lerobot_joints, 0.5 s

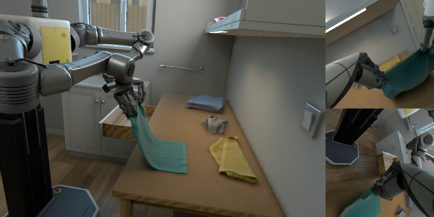R joints 54 61 -54 133 91 -63 -63, 501 -116 1027, 40 14 -91, -64 75 -16, 0, tips 17 39 134, 26 53 135, 9 54 137, -11 53 132. L joints 84 47 -122 144 -6 -95 138, 502 75 1026, 40 -17 -90, -91 0 -41, 0, tips 17 -42 135, 27 -53 135, 9 -55 136, -11 -51 132. Torso joints 798. Base. Camera 735 -962 1363, -10 94 -33, 99 14 8
{"right_j1.pos": 54.3, "right_j2.pos": 61.4, "right_j3.pos": -54.2, "right_j4.pos": 132.6, "right_j5.pos": 91.5, "right_j6.pos": -63.2, "right_j7.pos": -63.2, "right_grip.pos": 0, "right_thumb_x.pos": 16.7, "right_thumb_y.pos": 39.3, "right_thumb_z.pos": 134.4, "right_index_x.pos": 26.2, "right_index_y.pos": 52.6, "right_index_z.pos": 135.3, "right_middle_x.pos": 9.2, "right_middle_y.pos": 54.3, "right_middle_z.pos": 137.3, "right_ring_x.pos": -11.0, "right_ring_y.pos": 53.0, "right_ring_z.pos": 132.2, "left_j1.pos": 83.6, "left_j2.pos": 47.3, "left_j3.pos": -122.1, "left_j4.pos": 143.7, "left_j5.pos": -5.8, "left_j6.pos": -94.8, "left_j7.pos": 138.0, "left_grip.pos": 0, "left_thumb_x.pos": 17.1, "left_thumb_y.pos": -42.4, "left_thumb_z.pos": 135.2, "left_index_x.pos": 27.0, "left_index_y.pos": -52.8, "left_index_z.pos": 135.3, "left_middle_x.pos": 9.1, "left_middle_y.pos": -55.1, "left_middle_z.pos": 136.1, "left_ring_x.pos": -10.9, "left_ring_y.pos": -51.2, "left_ring_z.pos": 131.6, "t1.pos": 798.4, "forward.pos": 0.0, "left.pos": 0.0, "turn_left.pos": 0.0}

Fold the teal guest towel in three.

{"right_j1.pos": 52.5, "right_j2.pos": 63.4, "right_j3.pos": -54.0, "right_j4.pos": 136.4, "right_j5.pos": 90.3, "right_j6.pos": -62.2, "right_j7.pos": -61.5, "right_grip.pos": 0, "right_thumb_x.pos": 20.7, "right_thumb_y.pos": 73.9, "right_thumb_z.pos": 118.2, "right_index_x.pos": 18.9, "right_index_y.pos": 32.6, "right_index_z.pos": 125.9, "right_middle_x.pos": 4.9, "right_middle_y.pos": 40.8, "right_middle_z.pos": 129.9, "right_ring_x.pos": -11.0, "right_ring_y.pos": 51.5, "right_ring_z.pos": 131.6, "left_j1.pos": 44.3, "left_j2.pos": 44.5, "left_j3.pos": -83.4, "left_j4.pos": 144.4, "left_j5.pos": -14.7, "left_j6.pos": -98.0, "left_j7.pos": 98.6, "left_grip.pos": 0, "left_thumb_x.pos": 22.1, "left_thumb_y.pos": -79.4, "left_thumb_z.pos": 117.3, "left_index_x.pos": 18.8, "left_index_y.pos": -33.1, "left_index_z.pos": 125.8, "left_middle_x.pos": 5.8, "left_middle_y.pos": -42.6, "left_middle_z.pos": 129.3, "left_ring_x.pos": -10.9, "left_ring_y.pos": -51.1, "left_ring_z.pos": 131.6, "t1.pos": 798.0, "forward.pos": 0.0, "left.pos": 0.0, "turn_left.pos": 0.0}
